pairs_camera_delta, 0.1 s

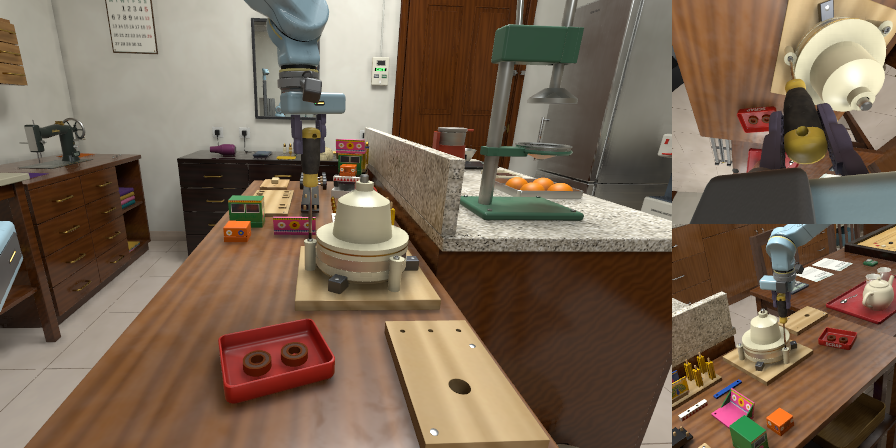R -59 -132 603, 0 95 30, 87 -15 47, 31. Base. Camera 312, 2 -95 -31

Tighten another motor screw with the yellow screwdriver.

position x=-2 y=+0 z=+10 rotation rx=-0.9 ry=+23.9 rz=+7.3 grip=-31 | base forward=+0 left=+0 turn_left=+0.0
